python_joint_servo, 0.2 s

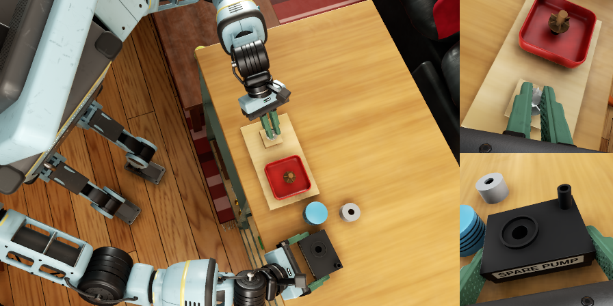R joints 87 0 -43 42 -106 41 -43, 753 36 20, 52 70 -49, 80 -60 -2, 100. L joints 60 61 -33 125 -120 67 18, 515 260 65, 56 -34 -76, -52 -85 0, 11. Torso joints 406. Camera 564 -84 972, -12 25 -96, 87 49 2
right.servo_j([1.511, 0.007, -0.750, 0.731, -1.858, 0.716, -0.745])
right.gripper.move(0.100)
left.servo_j([1.050, 1.067, -0.583, 2.182, -2.094, 1.172, 0.313])
left.gripper.move(0.011)
torso.move(0.406)

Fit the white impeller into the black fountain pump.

right.servo_j([1.512, 0.006, -0.751, 0.729, -1.858, 0.715, -0.745])
right.gripper.move(0.085)
left.servo_j([1.106, 1.067, -0.564, 2.193, -2.045, 1.230, 0.321])
left.gripper.move(0.000)
